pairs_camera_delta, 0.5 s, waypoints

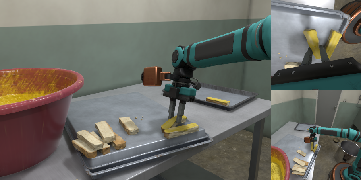R 146 105 902, -16 98 7, 71 17 -68, 25. Camera 442, -3 -96 -27

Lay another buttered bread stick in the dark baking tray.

position x=-1 y=-30 z=-9 rotation rx=+0.0 ry=+0.0 rz=+0.1 grip=-1
